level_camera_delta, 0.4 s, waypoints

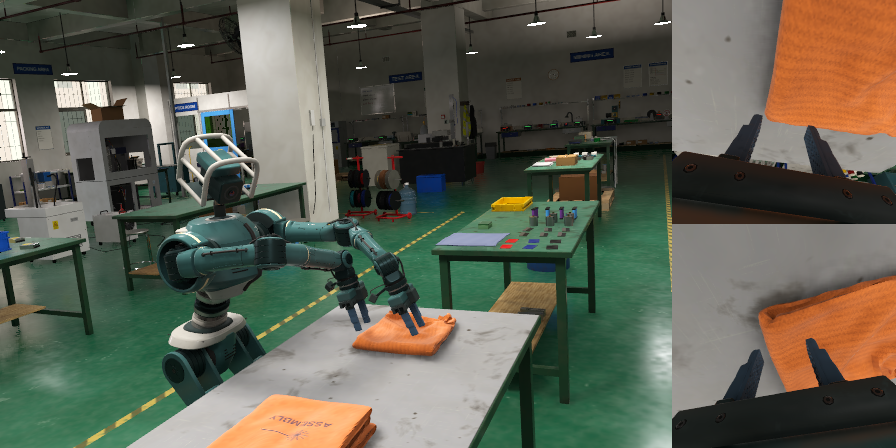R 26 628 1858, 24 97 -5, 46 -6 89, 55. L 188 626 1771, 37 93 -10, 43 -8 90, 55. Base. Camera 1512, -1 16 99, 100 9 0

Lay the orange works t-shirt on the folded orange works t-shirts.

R496502493502499499500 L496503493502499498500 B500500500
